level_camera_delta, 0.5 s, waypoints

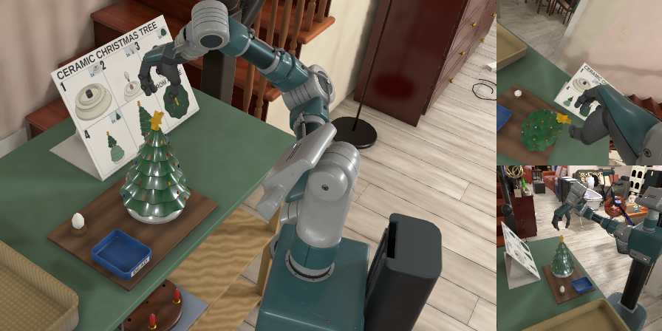R -106 734 1064, 0 100 0, -84 0 54, 37, tips 15 21 124, 24 73 125, 6 72 125, -10 41 66, -21 39 60. Camera 1075, 7 65 76, 99 -11 0

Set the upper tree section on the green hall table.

R488552500500500500483t500508500i500489500m500490500r500500500l500500500
